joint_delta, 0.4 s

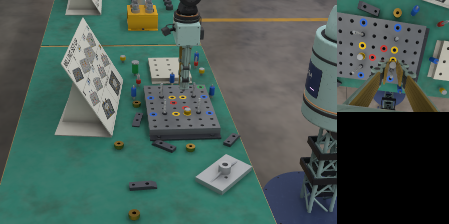R joints -4 42 125 -3 14 7, 646 41 89, -1 -1 -100, 0 -100 1, 22. Torso joints 221. Camera 902 1644 904, -11 -86 -50, -99 11 3

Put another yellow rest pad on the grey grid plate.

R503515505516474483478
